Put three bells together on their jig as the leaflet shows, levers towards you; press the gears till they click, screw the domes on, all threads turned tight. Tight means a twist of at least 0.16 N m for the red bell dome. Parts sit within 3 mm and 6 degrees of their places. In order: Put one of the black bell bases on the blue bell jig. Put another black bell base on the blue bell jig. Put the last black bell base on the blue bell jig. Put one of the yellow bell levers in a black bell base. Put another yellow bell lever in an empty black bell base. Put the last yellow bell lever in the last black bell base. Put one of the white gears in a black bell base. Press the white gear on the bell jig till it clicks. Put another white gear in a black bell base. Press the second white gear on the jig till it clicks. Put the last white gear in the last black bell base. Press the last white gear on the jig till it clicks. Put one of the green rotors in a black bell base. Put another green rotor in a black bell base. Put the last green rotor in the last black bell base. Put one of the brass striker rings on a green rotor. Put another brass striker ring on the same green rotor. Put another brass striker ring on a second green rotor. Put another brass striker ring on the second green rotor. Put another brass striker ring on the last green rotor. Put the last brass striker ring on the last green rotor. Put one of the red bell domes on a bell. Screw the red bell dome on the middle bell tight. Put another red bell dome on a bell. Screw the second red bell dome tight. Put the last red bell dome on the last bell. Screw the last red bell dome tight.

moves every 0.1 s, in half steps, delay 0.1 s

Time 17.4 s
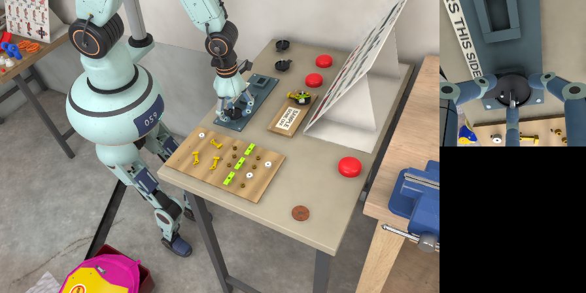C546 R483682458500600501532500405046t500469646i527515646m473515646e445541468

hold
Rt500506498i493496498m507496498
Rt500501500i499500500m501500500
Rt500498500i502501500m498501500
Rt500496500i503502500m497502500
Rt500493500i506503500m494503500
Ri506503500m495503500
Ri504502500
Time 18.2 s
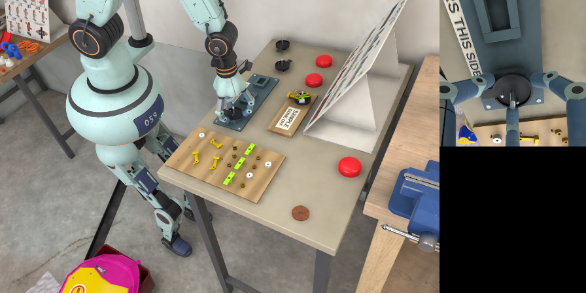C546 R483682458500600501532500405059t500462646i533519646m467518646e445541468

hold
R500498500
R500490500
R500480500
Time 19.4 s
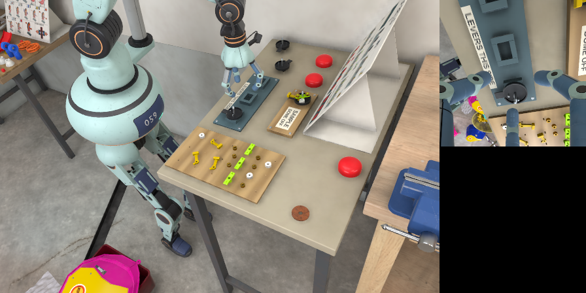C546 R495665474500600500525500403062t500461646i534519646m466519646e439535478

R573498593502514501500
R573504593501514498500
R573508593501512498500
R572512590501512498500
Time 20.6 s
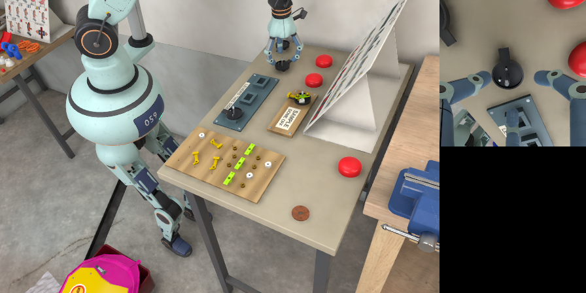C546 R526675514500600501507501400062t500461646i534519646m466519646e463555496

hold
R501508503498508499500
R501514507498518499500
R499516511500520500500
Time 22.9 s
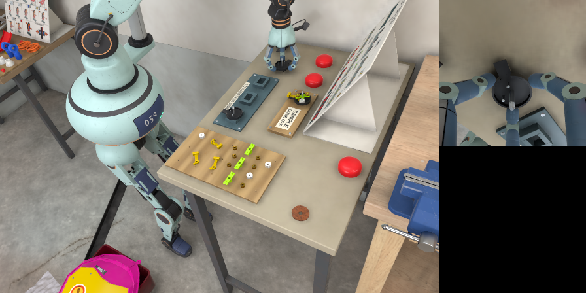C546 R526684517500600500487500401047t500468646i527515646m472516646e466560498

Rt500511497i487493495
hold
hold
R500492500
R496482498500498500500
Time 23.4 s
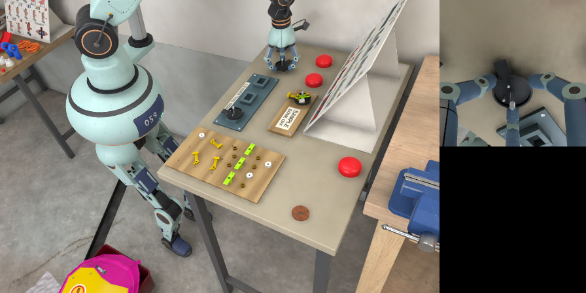C546 R526683517500600500487500401046t500469646i527515646m473516646e466559498

R491468491500488500500
R484460481500476500500
R478460472500460500500
R473462465500446500500
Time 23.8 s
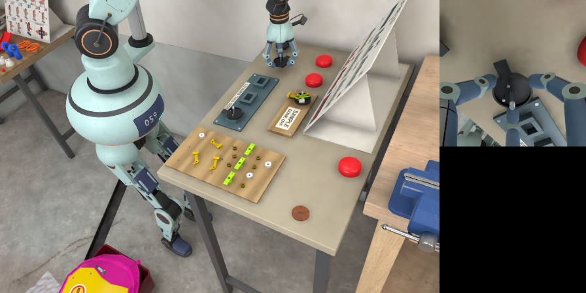C546 R524677514500600500500500400046t500469646i527515646m473516646e461553496

R467472458500434500500
R461482452500428500500
R458488449499424502500
R458492449499422502500
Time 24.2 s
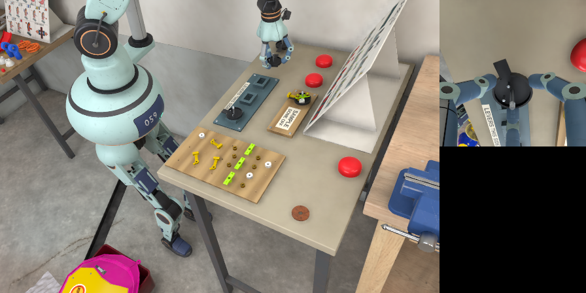C546 R516671504501600500549500413046t500469646i527515646m473516646e454546490

R458496449499422502500
R457498446499424502500
R457502446499424502500
R458504449500424500500
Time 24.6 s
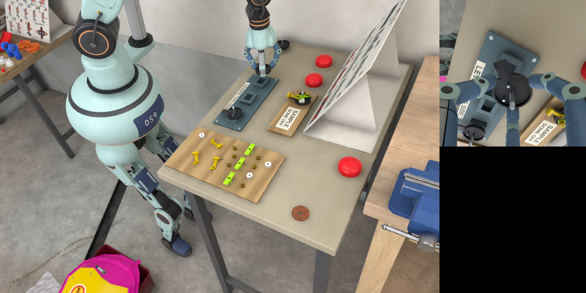C546 R506670491501600500592499462046t500469646i527515646m473516646e449541484

R461506452500430500500
R465508457499440502500
R468516460499452502500
R472522466500466500500i488492495m512492495
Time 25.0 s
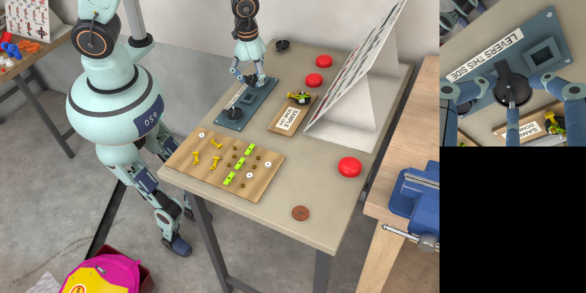C546 R498673481501600500600499507046t500469646i527515646m473516646e446539480

R482520478500482500500
R492516489
R497510496
R498504499499500502500
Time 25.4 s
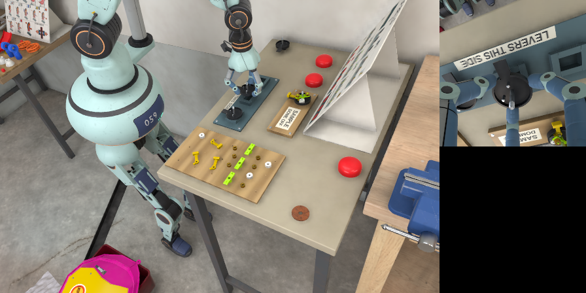C546 R495676478501600501599499515046t500468646i527515646m473515646e447540478

hold
hold
R500502500
R501506503500502500500
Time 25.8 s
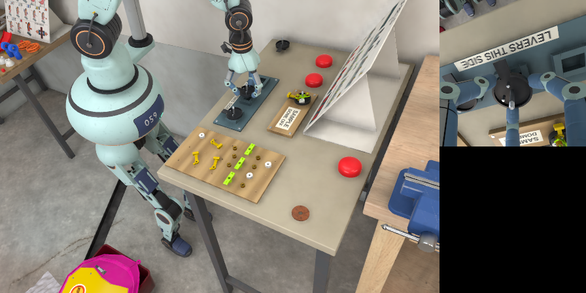C546 R495677478500600500599500515046t500468646i527515646m473515646e447540478

R501510503
R500510500500502500500
R500510500
R500510500i487494496m512492496
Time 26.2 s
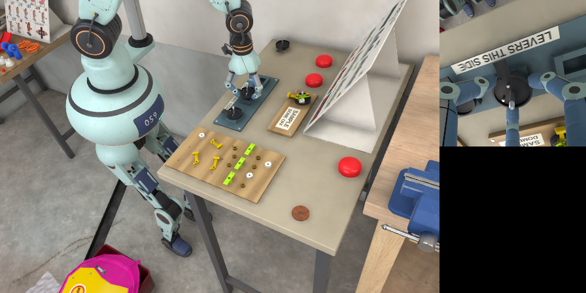C546 R495679478500600500599500514046t500468646i527515646m473515646e449542478

R500510500
R500510500
R500510500
R500510500
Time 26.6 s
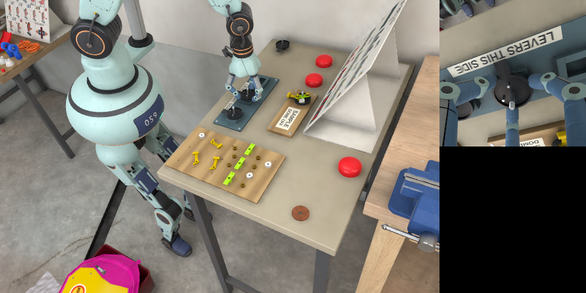C546 R495681478500600500599500514046t500468646i526515646m473515646e450543478

R500508500
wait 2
Rt500508498i491494497m509494497
Rt500503499i497498499m503498499
Rt500499500i501501500m499501500
Rt500497500i503502500m497502500
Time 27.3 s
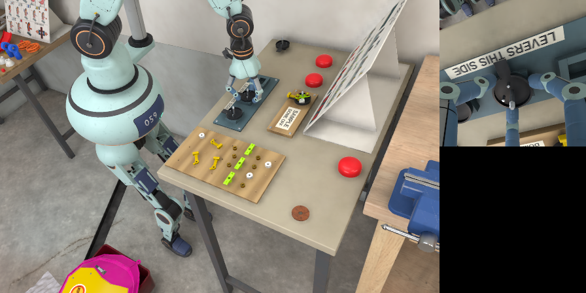C546 R495682478500600500599500514049t500467646i528516646m471516646e451543478

Rt500495500i504502500m496502500
Rt500493500i507504500m494503500
Rt500495500i505503500m496503500
hold
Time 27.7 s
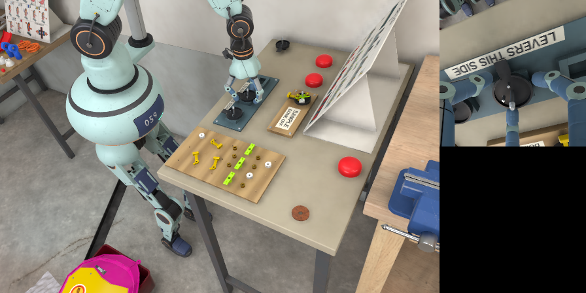C546 R495682478500600500599500514061t500461646i533519646m467519646e451544478

R500498500
R500490500
R500482500
R500474500
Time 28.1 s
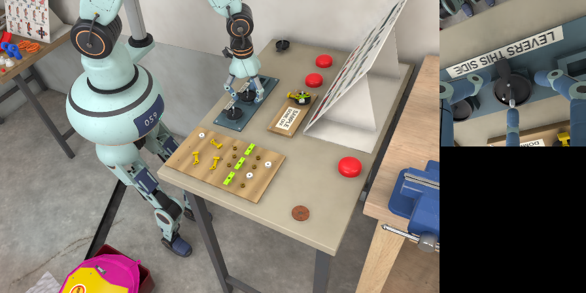C546 R495679478500600500599500514063t500460646i534520646m466520646e450542478

R499464502
R505448509
R511438523501498498500
R529450556505492498500
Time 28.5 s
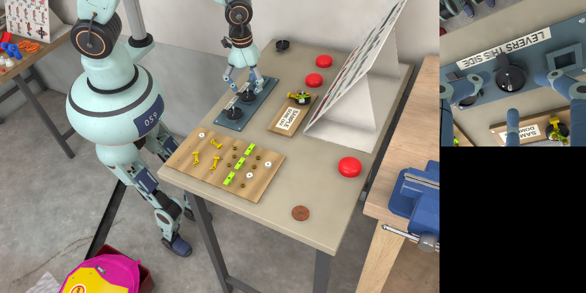C546 R496669480501600501599499514063t500460646i534520646m466520646e442537480

R545470591509488495500
R554486608510486494500
R557494612512486493500
R555498611512486493500
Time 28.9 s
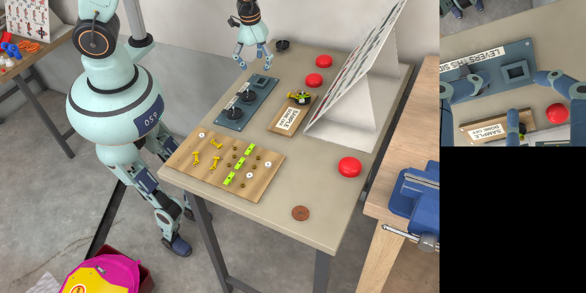C546 R507665502505600508597494524063t500460646i534520646m466520646e445538487

R555502611511486490500
R556506614511484490500
R556510614513486491500
R555516611510490494500
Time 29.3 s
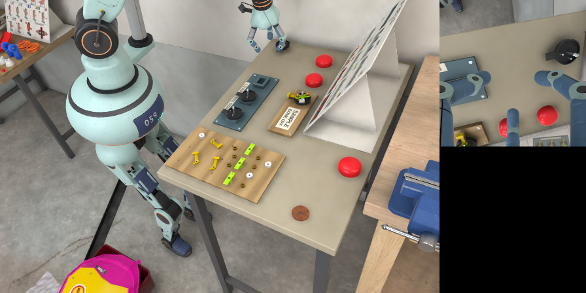C546 R519666528509598516593486533063t500460646i534520646m466520646e452545496

R552518605505492494500
R544526588
R536532568
R521532539
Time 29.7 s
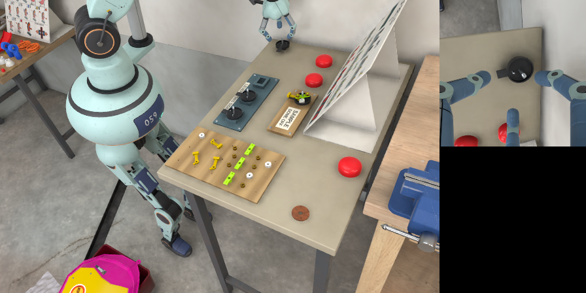C546 R529671547511598518592483536063t500460646i534520646m466520646e460554507

R508526515
R503514504
hold
hold
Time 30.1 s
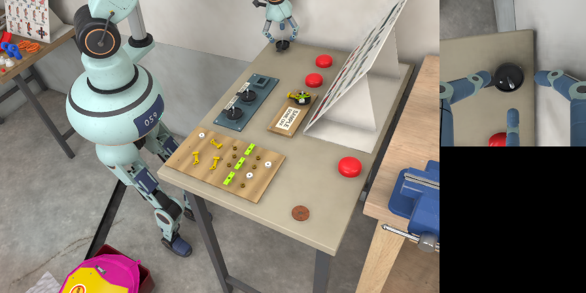C546 R530674549511598519592483536063t500460646i534520646m466520646e462557508

R500514500502502501500
R499528502
R501534503502502501500
R502534501
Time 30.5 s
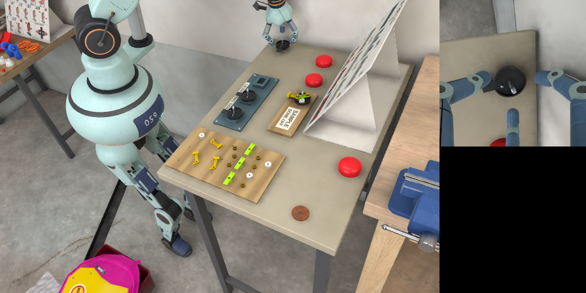C546 R530680550511597520592483535063t500460646i534520646m466520646e464560509

R500528500
R498518499
R498510499
hold
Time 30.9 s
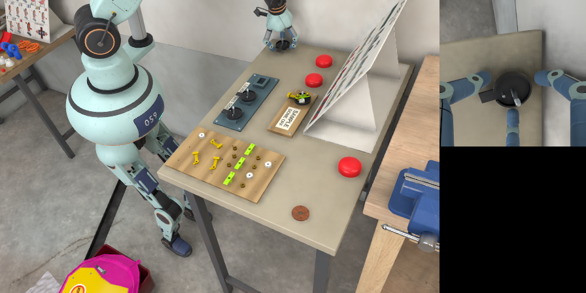C546 R530684549511597520592483534063t500460646i534520646m466520646e466562509

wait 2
Rt500504500i496498500m504497500
hold
Rt500504500i496498500
Rt500504500i496497500m504498500
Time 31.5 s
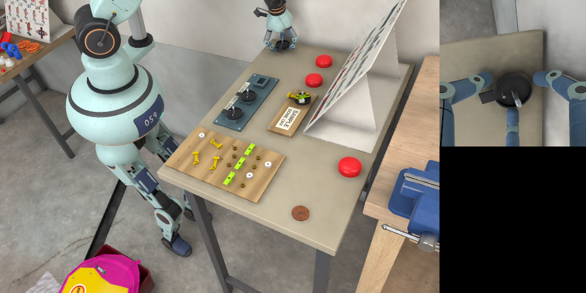C546 R530684549511597520592483534055t500464646i531518646m469517646e466562509

Rt500504500i496497500m504498500
Rt500504500i496498500m504498500
Rt500504500i496498500m504498500
Rt500502499i497498499m503499499
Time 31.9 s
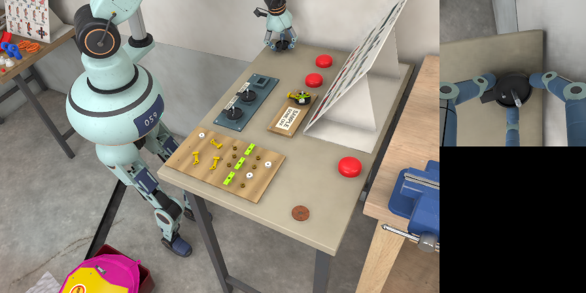C546 R530683549511597520592483534048t500468647i528516647m472516647e466562509

Rt500505498i492495497m508495497
Rt500509497i487492495m513492495
Rt500510497i487492495m513492495
Rt500510497i490495496
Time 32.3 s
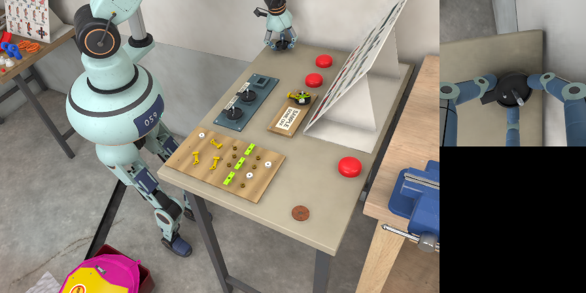C546 R530683549511597520592483534044t500469646i525514645m474516646e466562509

Rm512492495
Rm511491495
hold
R500498500
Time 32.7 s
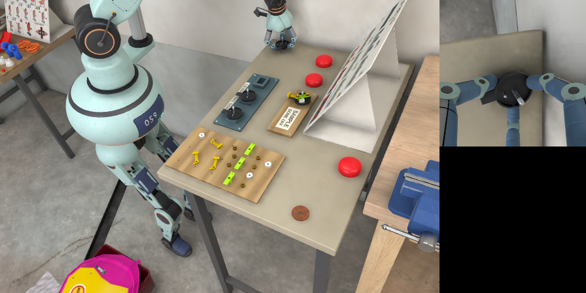C546 R530683549511597520592483534043t500469646i525515645m474515646e466562509

R500490500
R497480492
R491470478i491493497m511492496
R482466458
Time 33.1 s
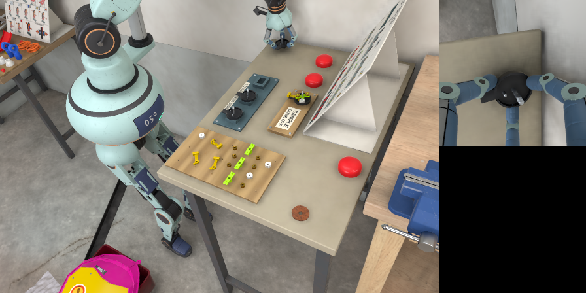C546 R529679547511597520592483534043t500469646i524515646m474515645e464559508

R473470440500502500500
R469476432498514504500
R469480430499534511500
R473486436498552513500
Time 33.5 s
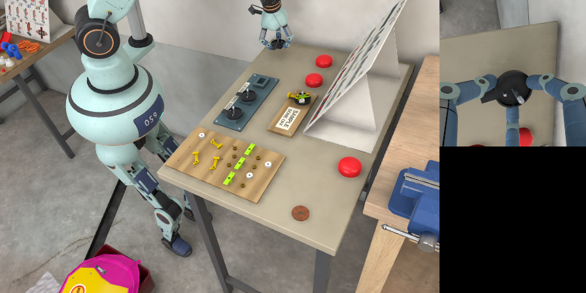C546 R523674535511598519595484527043t500469646i525514646m475514645e458550500

R476490444498564514500
R476490448497570516500
R476492448497570516500
R479494448496570513500
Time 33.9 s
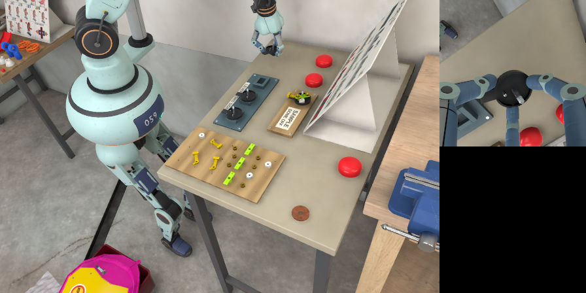C546 R517672521507599513596496472043t500469646i525514646m475514645e455546495

R479496448494572513500
R478498449494572513500
R479500448493572510500
R478504449494566508500i491492495m510492496
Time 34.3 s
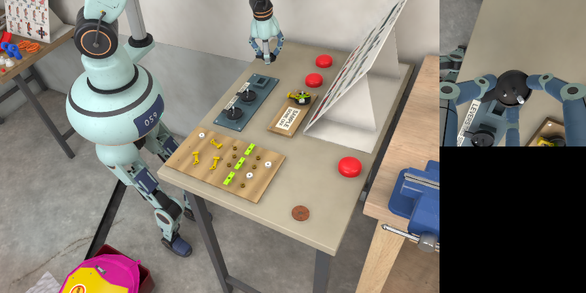C546 R512671509503600506568502426043t500469646i525514646m475514645e453544491

R480506455493560505500
R481510460493550505500
R485514462496536505500
R486520469496524503500
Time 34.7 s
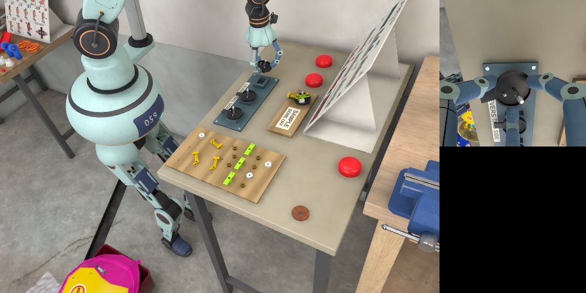C546 R509673500501600502538501407043t500469646i525514646m475514645e452544488

R493518483497512501500
R498512495
Ri491492496m509491496
R500502500
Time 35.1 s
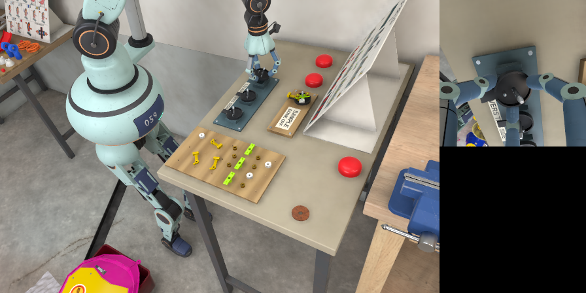C546 R507676497500600500530500405043t500469646i525514646m475514645e453545487

hold
hold
R497502501496500494500
R496506500489502481500
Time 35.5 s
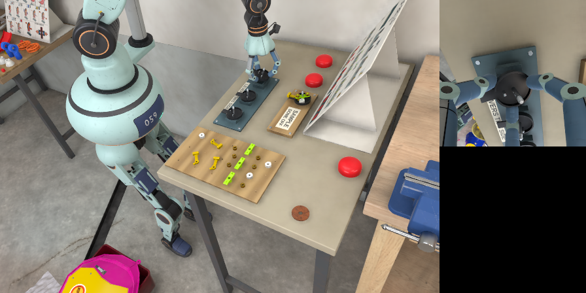C546 R507677497504600498530497405043t500469646i525514646m474514645e453545488

R493508501485502475500
R494506504488502479500
R496506505494500486500
R499508502
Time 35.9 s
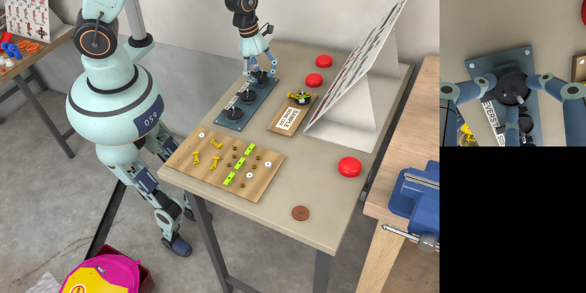C546 R506678497517598491528486405043t500469646i525514646m474514645e451543490

R500508500
R502508501
R502508501
R500508500
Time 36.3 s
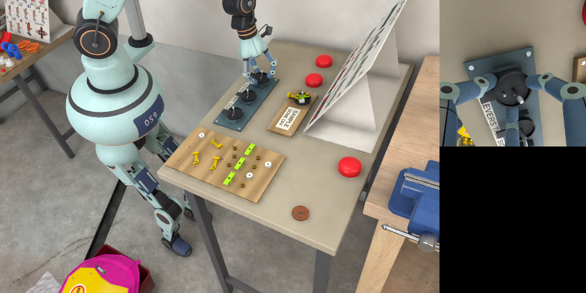C546 R506680497517598491528486405043t500469646i525513646m474514645e451543491

R500500500
hold
hold
hold
